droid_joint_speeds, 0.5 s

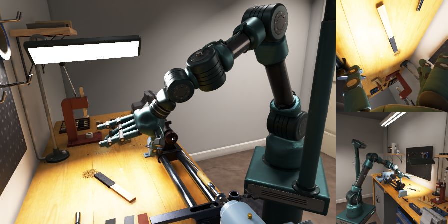R joints -65 25 96 32 26 -8, 448 515 124, 61 17 -77, 46 71 53, 126, tips 0 -87 138, 35 103 129, 12 74 147, -12 74 147, -35 103 129. Camera 35 1027 447, 45 -83 -32, -89 -46 -5

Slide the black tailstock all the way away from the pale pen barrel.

[0.16, -0.04, 0.06, -0.11, -0.06, -0.07, 0.00, 0.000, 0.021, 0.014, 0.000, 0.000, 0.000, 0.000, 0.000, 0.000, 0.000, 0.000, 0.000, 0.000, 0.000, 0.000]
